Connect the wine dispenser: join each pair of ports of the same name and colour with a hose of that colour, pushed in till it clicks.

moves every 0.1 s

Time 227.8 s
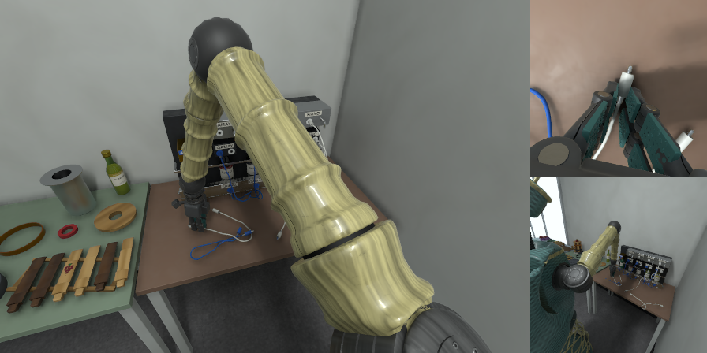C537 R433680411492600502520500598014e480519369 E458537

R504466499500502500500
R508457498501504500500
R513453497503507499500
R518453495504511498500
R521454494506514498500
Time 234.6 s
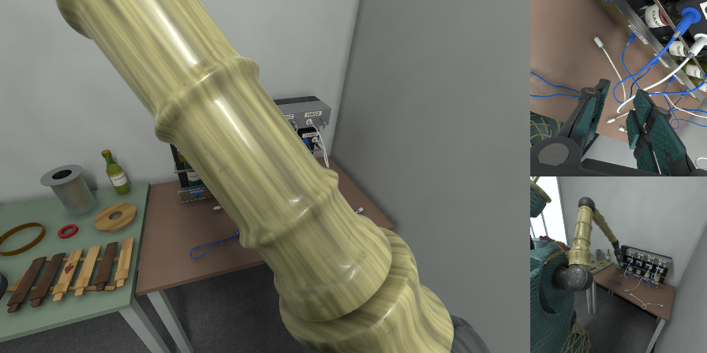C537 R455620421525594523573466559034e461485321 E458537

R465533492491477502500
R469539498491477501500
R475544504491477500500
R481548509491476500500
R489551515491476499500
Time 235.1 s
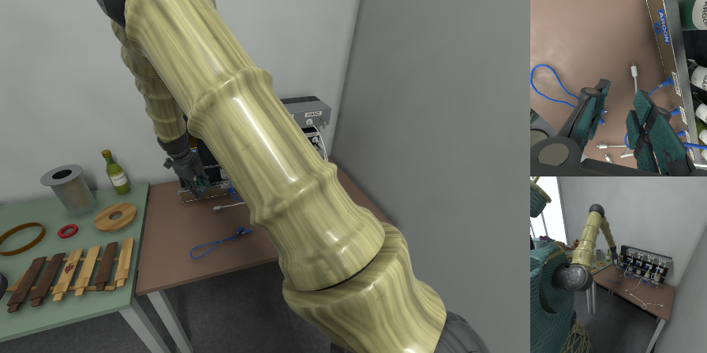C537 R439641420515598516540479589034e466495340 E458537

R496552520492477498500
R503551523492477498500
R511548524493479498500
R522539524495484498500
R529529523497489498500
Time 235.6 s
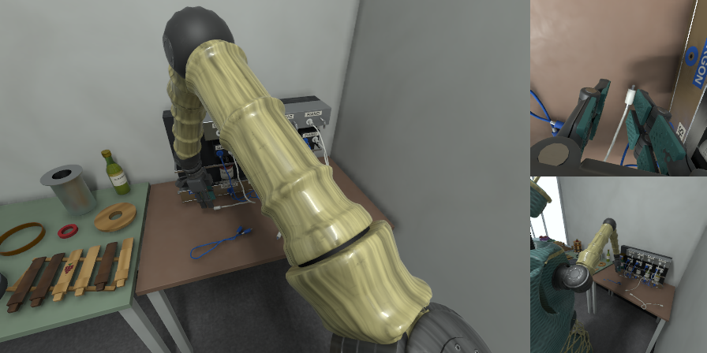C537 R443667432515599508502492600034e473516363 E458537

R528517518499493499500
R524508512
R516503507
R509501503
R504500501
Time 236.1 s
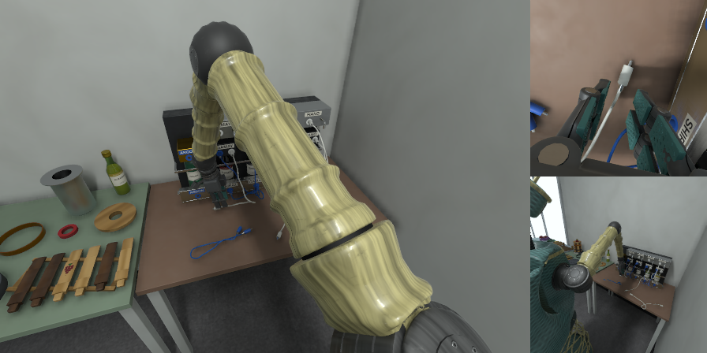C537 R453672438516598508496493600034e480520370 E458537

hold
hold
hold
R498503499499502501492
R497508498498504501500
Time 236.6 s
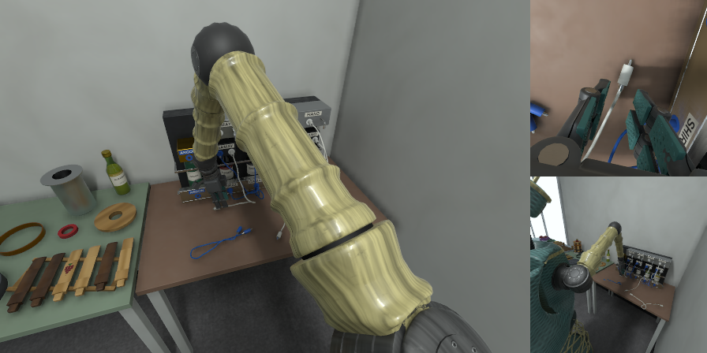C537 R453673438515599507498494600031e481521370 E458537

R498514498497505501500
R498517499496505502500
R499516499497503502500
R500511500498500502500
R500507499498500501500
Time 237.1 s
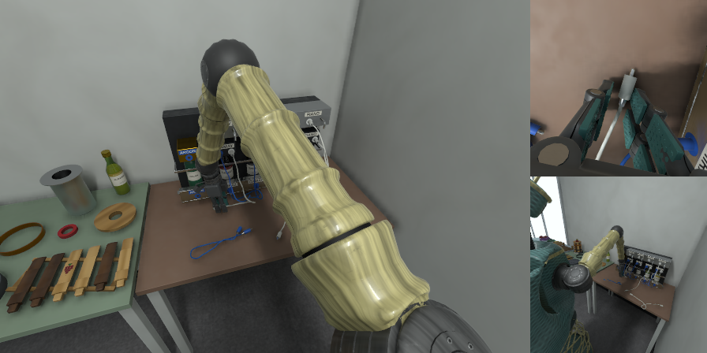C537 R453681438513599500503499600026e483528375 E458537

R500504499499500501500
hold
hold
hold
hold
R500500500500500500474
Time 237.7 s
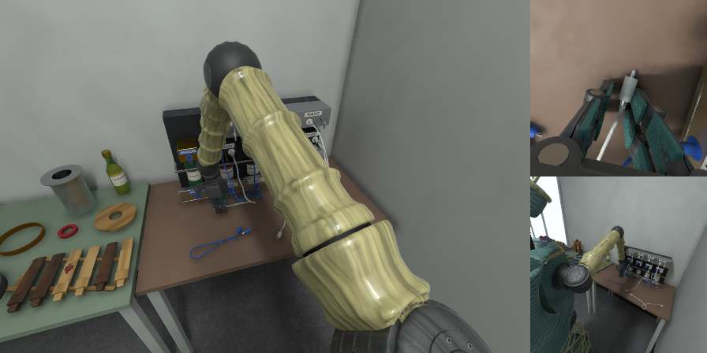C537 R453682438512599500503500600026e484529376 E458537

hold
hold
R500499499
hold
hold
R498494499
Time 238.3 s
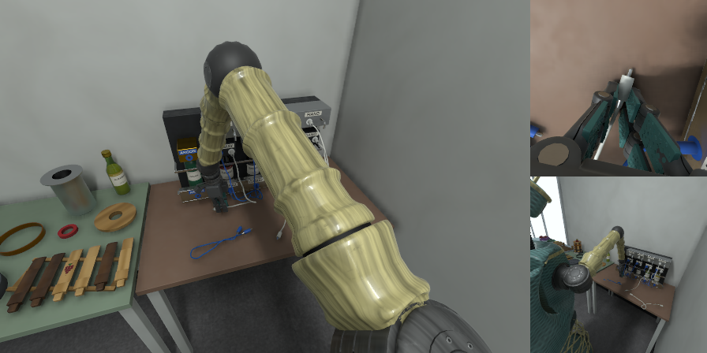C537 R453682438512599500503500600013e484529376 E458537

R496485499
R488478493500501500500
R474477484500502500500
R473476474500504500500
R486472462500506501500
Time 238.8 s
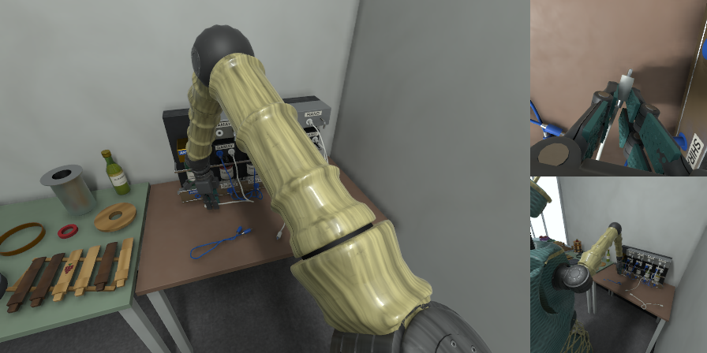C537 R444671431512599500506500600013e480520369 E458537

R501468456500509503500
R512465455500512503500
R519465458499514503500
R522464462500516503500
R526463466500517503500e519456471
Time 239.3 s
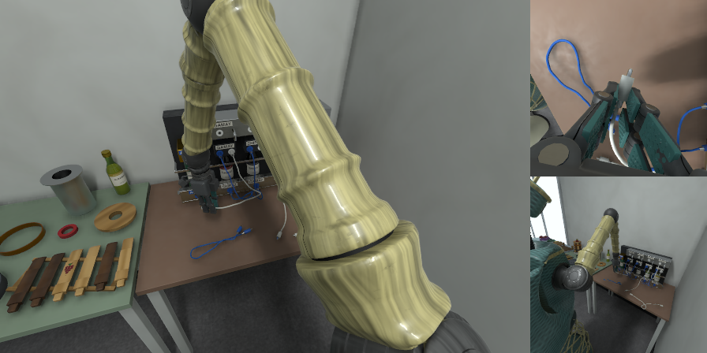C537 R450653408506600499529499596013e485495354 E458537

R530462468500516503500
R531461473501516503500
R530459478501517503500
R529456484501517503500
R526453491501517503500
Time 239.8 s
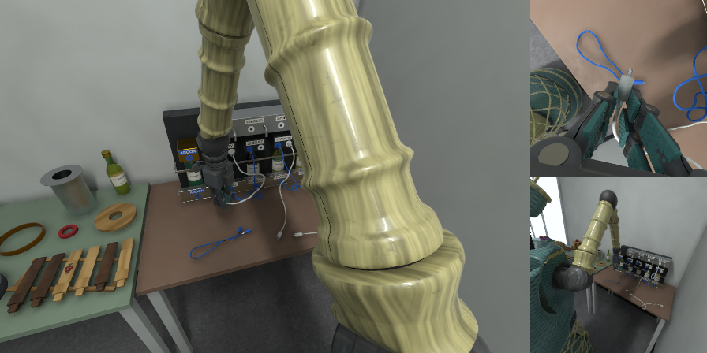C537 R466631395499600501557500582013e500473337 E458537

R523452499502517502500
R520451507502516502500
R515451514502516502500
R512452520502517502500
R506459528503517502500
